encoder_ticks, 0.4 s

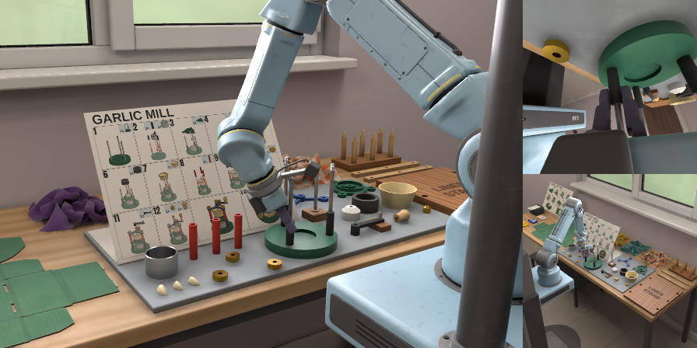R joints -15 47 12 115 -54 58 -25, 444 96 836, -19 -46 -87, 92 -38 0, 15. Torso joints 532. Base. Camera -412 693 1252, 81 -50 -29, -52 -85 1
1877,2580,2179,3359,1436,2702,1765,15,532,0,0,2048

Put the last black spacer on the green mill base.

1878,2578,2179,3361,1436,2702,1764,30,532,0,0,2048
